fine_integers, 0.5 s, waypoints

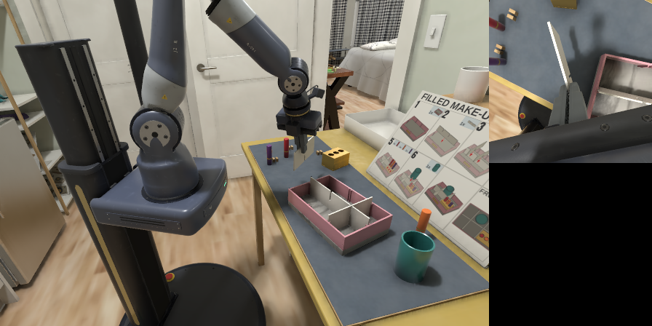R 389 183 935, 10 27 -96, 93 -36 0, 2. Base. Camera 426 -532 1278, -25 84 -48, 97 25 -7
38911,18310,93535,-24326,-16701,-3612,169,0,0,0

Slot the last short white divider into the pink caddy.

45946,6373,92344,-28272,-10414,-4186,0,2,-7,0
